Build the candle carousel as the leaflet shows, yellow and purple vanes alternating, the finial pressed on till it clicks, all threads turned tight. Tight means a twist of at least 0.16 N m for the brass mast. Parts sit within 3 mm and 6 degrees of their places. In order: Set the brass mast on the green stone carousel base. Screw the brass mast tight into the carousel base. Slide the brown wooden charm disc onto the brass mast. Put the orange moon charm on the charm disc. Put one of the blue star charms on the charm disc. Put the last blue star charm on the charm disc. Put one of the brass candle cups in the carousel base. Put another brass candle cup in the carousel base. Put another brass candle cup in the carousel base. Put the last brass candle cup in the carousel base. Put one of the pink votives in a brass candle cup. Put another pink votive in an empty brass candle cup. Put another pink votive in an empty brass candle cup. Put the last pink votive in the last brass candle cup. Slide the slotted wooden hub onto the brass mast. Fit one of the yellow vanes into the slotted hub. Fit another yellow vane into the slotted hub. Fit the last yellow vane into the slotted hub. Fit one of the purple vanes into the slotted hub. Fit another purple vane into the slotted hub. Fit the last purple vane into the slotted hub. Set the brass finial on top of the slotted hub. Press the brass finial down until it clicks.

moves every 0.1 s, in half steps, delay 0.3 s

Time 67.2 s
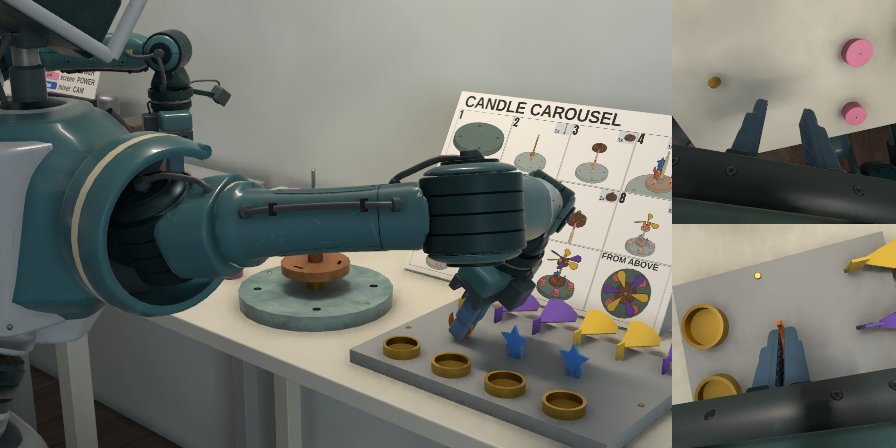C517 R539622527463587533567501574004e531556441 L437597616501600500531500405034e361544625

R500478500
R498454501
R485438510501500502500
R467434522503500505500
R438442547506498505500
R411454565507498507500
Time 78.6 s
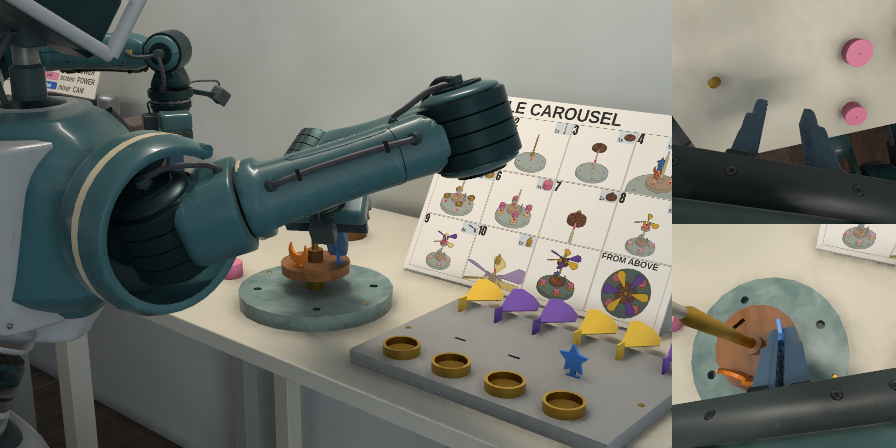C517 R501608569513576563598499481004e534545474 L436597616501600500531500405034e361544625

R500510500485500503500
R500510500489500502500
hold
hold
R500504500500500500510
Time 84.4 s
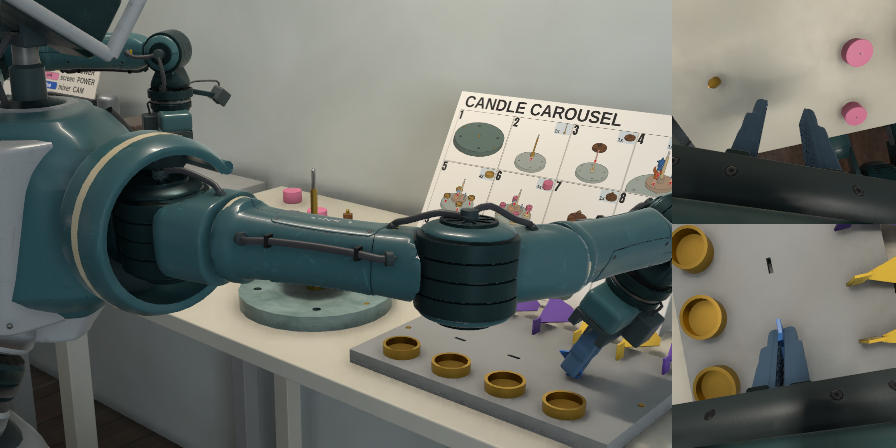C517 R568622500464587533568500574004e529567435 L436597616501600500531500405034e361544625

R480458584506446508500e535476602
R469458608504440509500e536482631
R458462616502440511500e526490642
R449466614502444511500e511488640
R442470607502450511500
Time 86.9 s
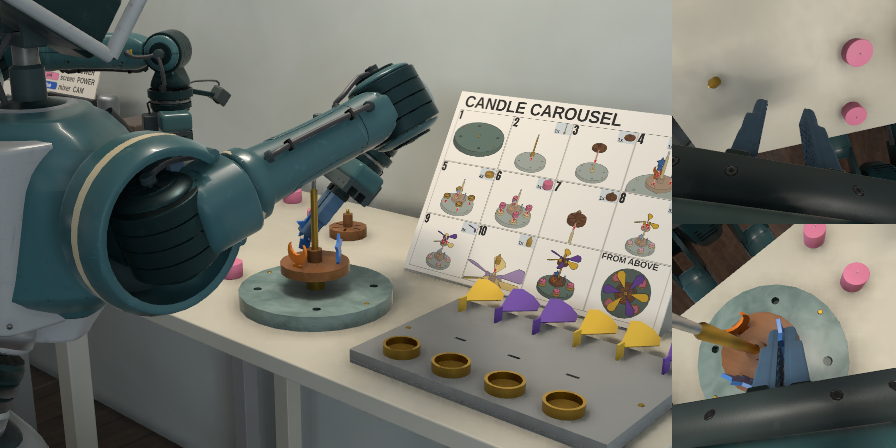C517 R489606579437575478468501595004e518547518 L436597616501600500531500405034e361544625

R504510502499502503500
R506510501
R506510501
R504508502502500499500
R501504502504500495500
R500502500504500488500
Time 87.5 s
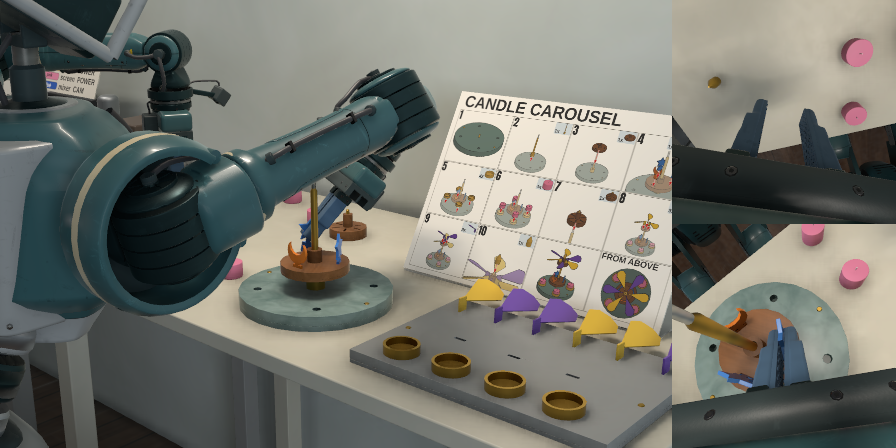C517 R489607579436574479468500595004e518549518 L436597616501600500531500405034e361544625

R499504498506500481500
R496508498507500478500
R497510499505500482500
R498512501504500488500
R500510500503500491500
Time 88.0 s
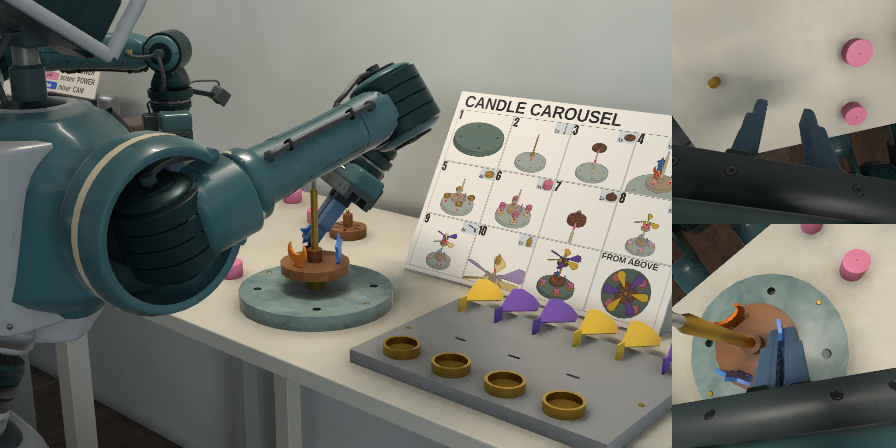C517 R490609579443580481468500595004e518546517 L436597616501600500531500405034e361544625

R500506500
R500504500
hold
R500500500
hold
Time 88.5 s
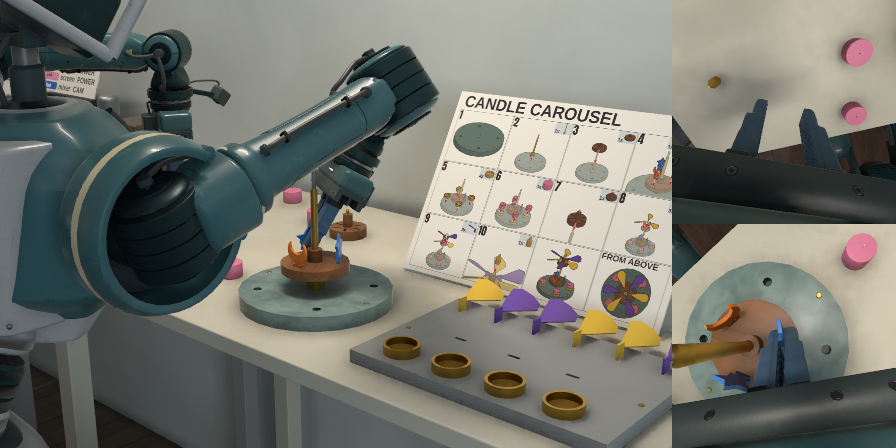C517 R489611579452586484468500595004e517542516 L436597616501600500531500405034e361544625

hold
hold
hold
hold
R500500500499500503510
R500500500499500503507
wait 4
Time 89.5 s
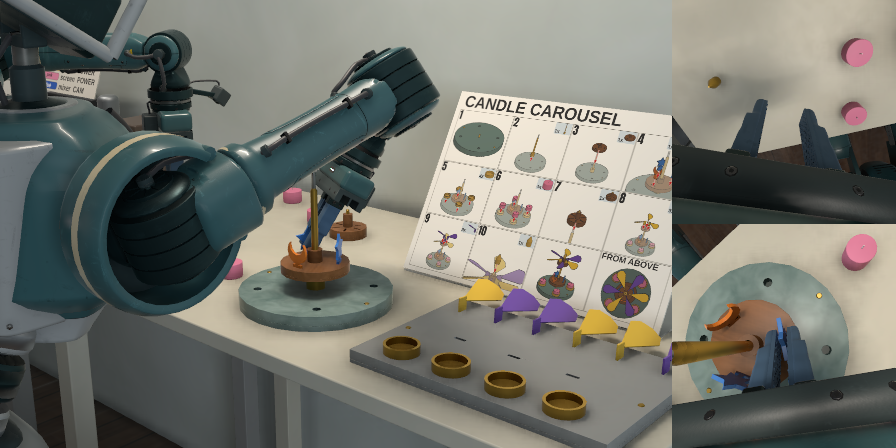C517 R489611579451586484468500595013e518543516 L436597616501600500531500405034e361544625

R500478500
R500450500
R502416499
R501392497e484450487
R507380493501500497500e479444483
R517384486502500492500e481446479
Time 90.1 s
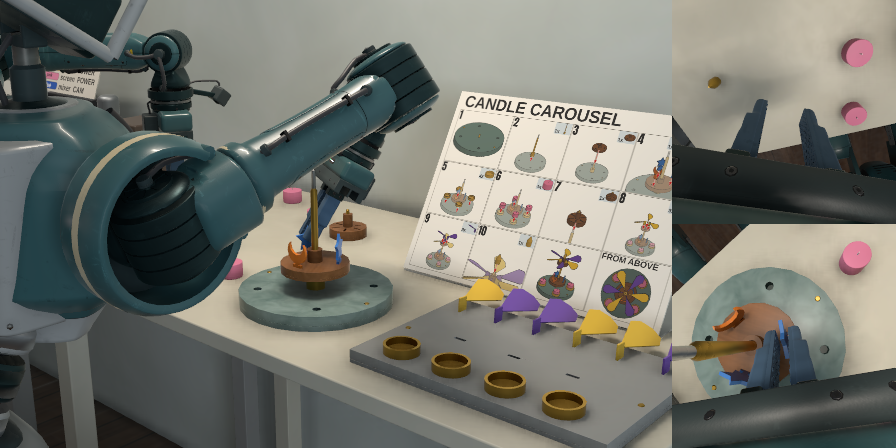C517 R489606579451586484468500595011e517541515 L436597616501600500531500405034e361544625

R539414469504500488500e497456463
R558450451506500484500e511462444
R574496431505500479500e525474423
R580528414504500478540e535484406
R571554406505500479540e537494398
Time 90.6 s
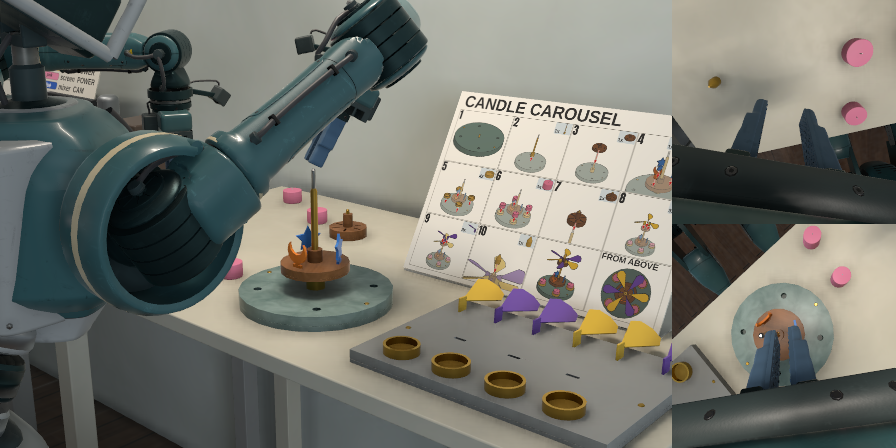C517 R494577576456589486469499595011e514527508 L436597616501600500531500405034e361544625

R561568405505502479540e531502397
R550576403505502479532e534524397
R541580404504500481500e536540396
R533584403505500482500e534554397
R524586404505500482500e527564397
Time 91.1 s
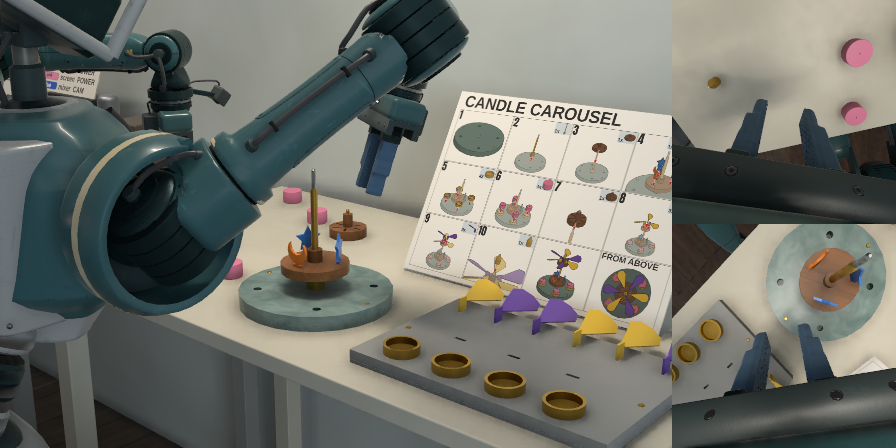C517 R513585553473596492469500595035e522524484 L436597616501600500531500405034e361544625

R514584406504500481500e519574400
R507580411504502481500e509576407
R502562431505502482500e499554423
R500542454503500486500e497540449
R500520478500500493500
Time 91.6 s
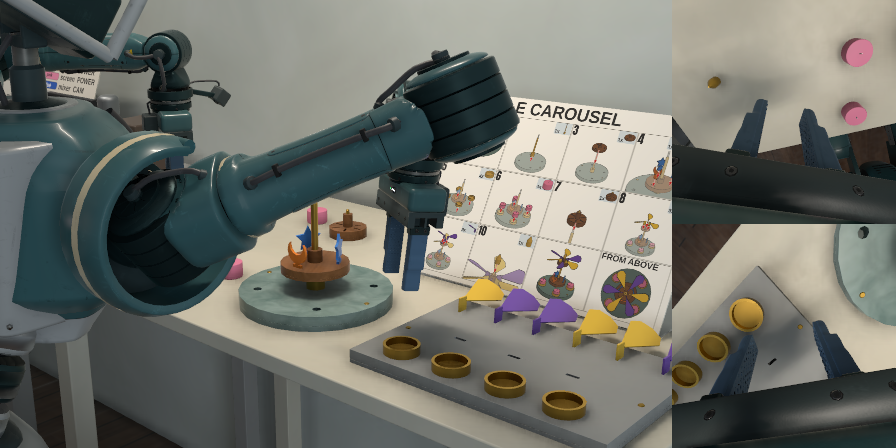C517 R521608527490599497469500595058e531539455 L436597616501600500531500405034e361544625

R500508493
hold
hold
R500510500
R498522501
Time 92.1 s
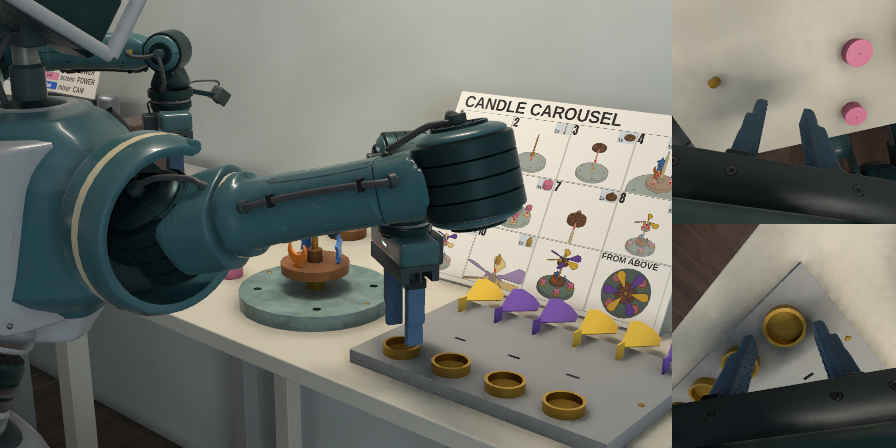C517 R521618517500600500470500595058e530549443 L436597616501600500531500405034e361544625

R498524501
R498520501
R498514501
R500508500
hold
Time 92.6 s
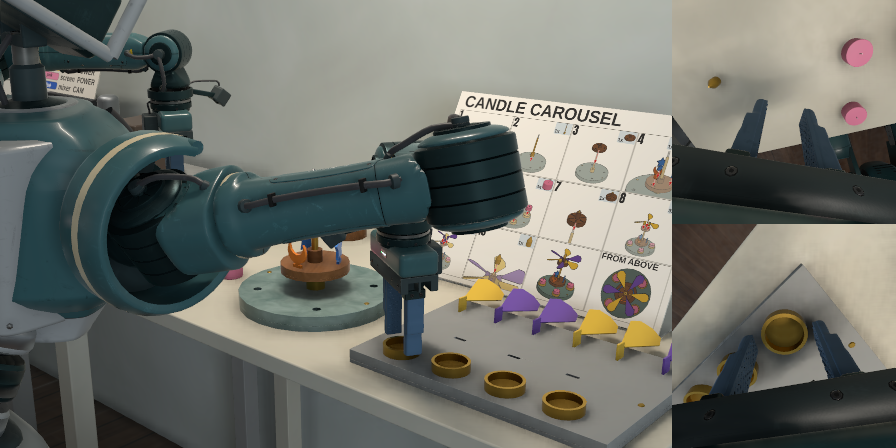C517 R520621517500600499470501595058e531550444 L436597616501600500531500405034e361544625

hold
R500500500502500499460
R500500500502500499460
R500500500500500500460
R498500501500500500460
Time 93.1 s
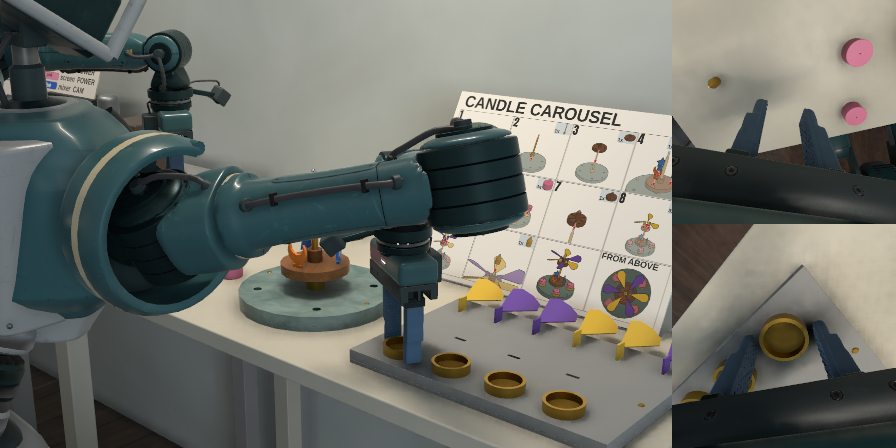C517 R520623517500600499470501595058e531550445 L436597616501600500531500405034e361544625

R500500500500500500490
R500500500500500500490
R500500500500500500490
hold
hold
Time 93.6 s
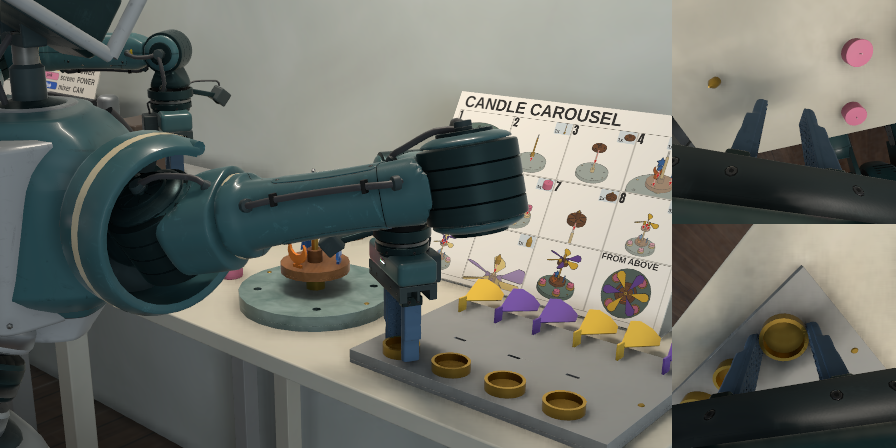C517 R520623517500600500470500595046e531550445 L436597616501600500531500405034e361544625

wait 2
R500478500
R497454502
R482440505
R460440513
R429448531
R404462551
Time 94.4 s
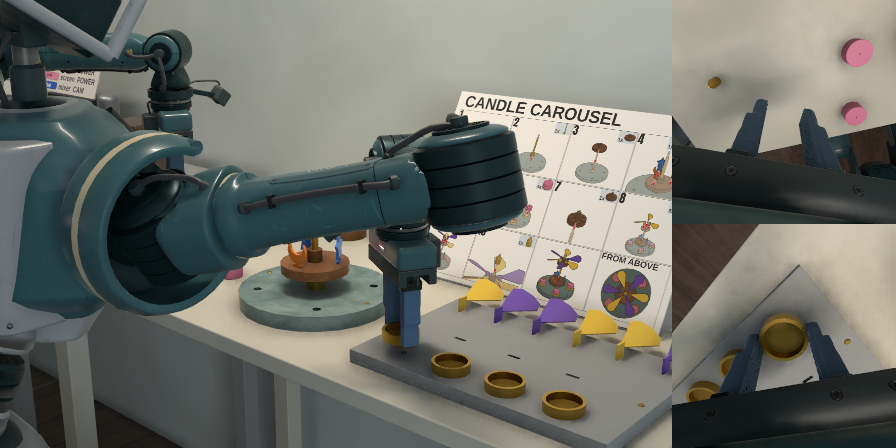C517 R520617517501600500470500595046e531549444 L436597616501600500531500405034e361544625

R394476568
R396486578e493444628
R403494588e481450639
R411502597e470466641
R422512606e464484638
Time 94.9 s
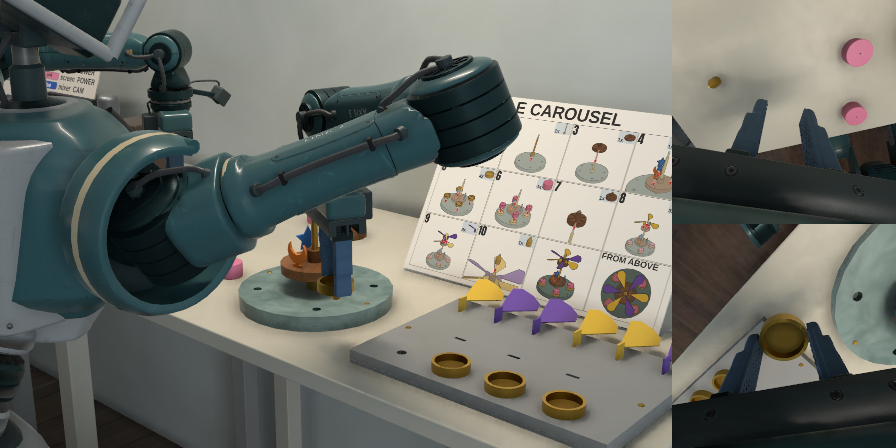C517 R498606529501600499470501595046e531538460 L436597616500600500531500405034e361544625

R433518611e457500633
R447528614e457516621
R461540606e457528604
R477546576
R490542546
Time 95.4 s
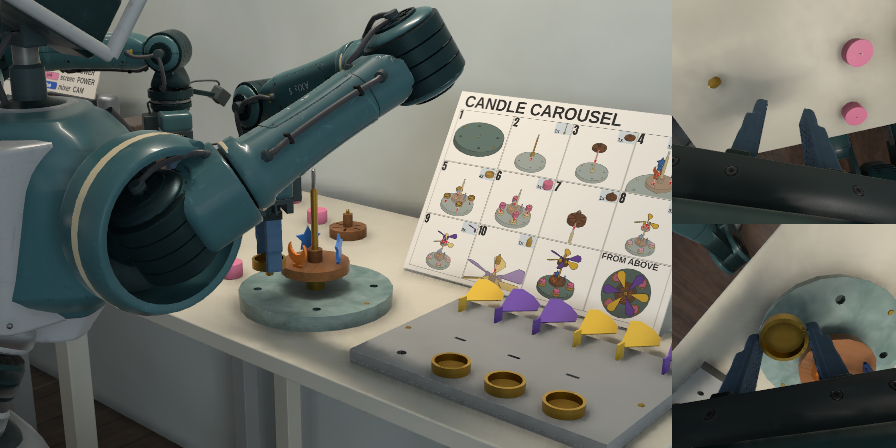C517 R476608556501600499470501595046e522530498 L436597616501600500531500405034e361544625

R500524522
R503508508
hold
hold
R500502500
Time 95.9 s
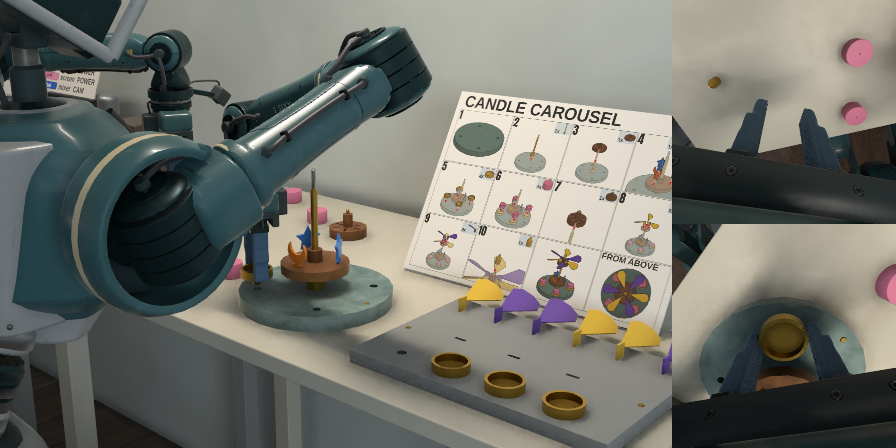C517 R472617570501600500470500595046e515537515 L437597616501600500531500405034e361544625

R500508500
R500512500
R500512500
R500510500
R500510500
R500512500
